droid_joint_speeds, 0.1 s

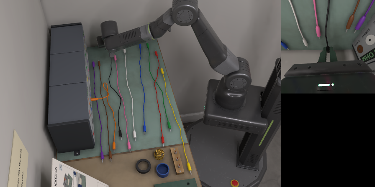R joints -7 45 70 -34 57 85, 708 -80 51, 24 -44 -87, 87 49 0, 10. Torso joints 358. Base. Camera 263 1071 1130, 15 -63 -77, -97 -22 -1

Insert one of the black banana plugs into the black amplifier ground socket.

[-0.30, -0.36, 0.54, -0.04, -0.50, -0.60, 1.00, 0.000, 0.000, 0.000, 0.00]
